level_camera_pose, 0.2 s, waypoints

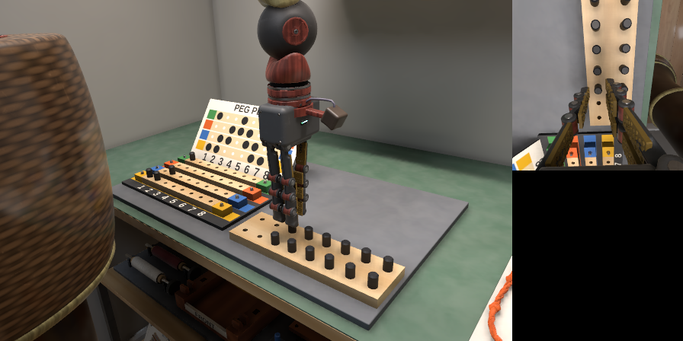R 40 312 573, 0 100 0, -67 0 -74, 26. Camera 386, -2 39 92, 100 6 0
R510578393500600500433500426026

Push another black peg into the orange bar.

R510580393
